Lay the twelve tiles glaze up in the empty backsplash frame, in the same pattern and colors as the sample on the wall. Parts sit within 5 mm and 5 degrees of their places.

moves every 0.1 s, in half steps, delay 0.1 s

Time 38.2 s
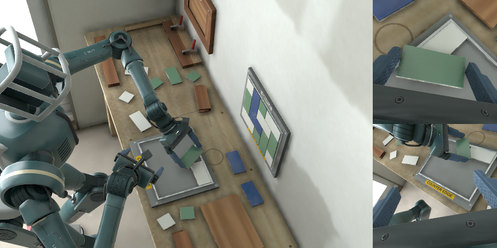C551 R476811471524560576588520456110e440824374 L512864508557571459441500419098e445805593

L476500447500536500500e518472477
L474502446500536500500
L473506448500538500500
L478508454500536500500
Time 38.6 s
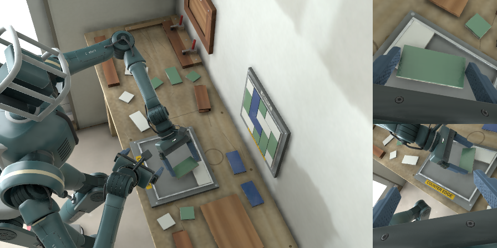C551 R476812471524560576588520456110e440824374 L507865496543571445421500438098e449800589

L481514462500536500500
L485518472500532500500
L490520483498524499500
L495514491500514500500
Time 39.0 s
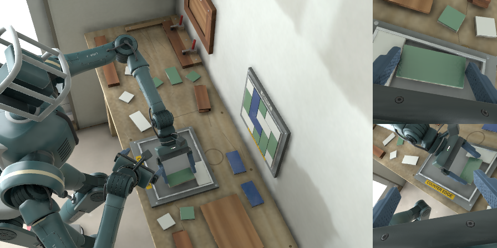C551 R476811471524560576588520456110e440824374 L503867488528571435408500461098e451801584

L499504497500504500500
hold
hold
hold
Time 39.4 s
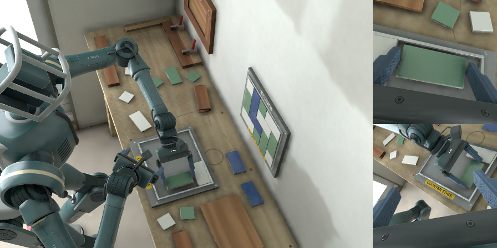C551 R476811471524560576588520456110e440824374 L502869487524571434406500466098e451804583

hold
L512508496
L523514492
L519514490
L511512494
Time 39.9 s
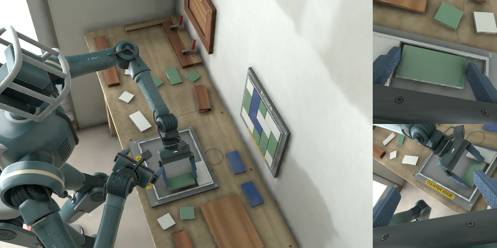C551 R476811471524560576588520456110e440824374 L504871486524571434406500466098e452806582

L508508497500500500500
L508506497
hold
hold
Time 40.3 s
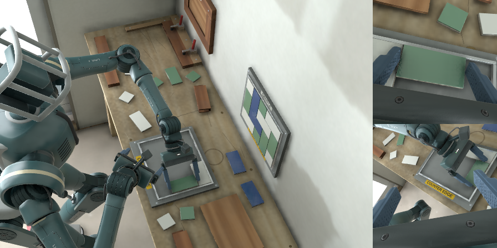C551 R476811471524560576588520456110e440824374 L506873485524571434406500466098e453809580

hold
L500502500500500500510
L500502500499500502506
hold
hold
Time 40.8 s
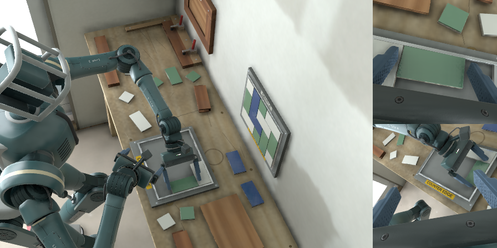C551 R476811471524560576588520456110e440824374 L507873485524571434406500466104e453809580

L500496496500502500500
L500482489500504500500
L504472469500508500466
L505474444500516500500
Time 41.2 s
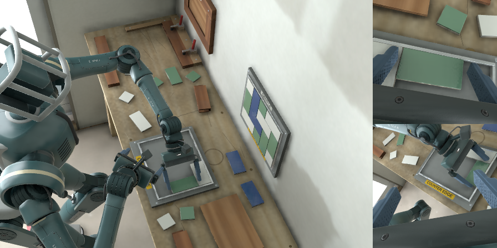C551 R476812471524560576588520456110e440824374 L507871484523571433405499467104e453808579

L507484419500520500500
L510498407500520500500
L509508415500518500500
L505518439500516500500
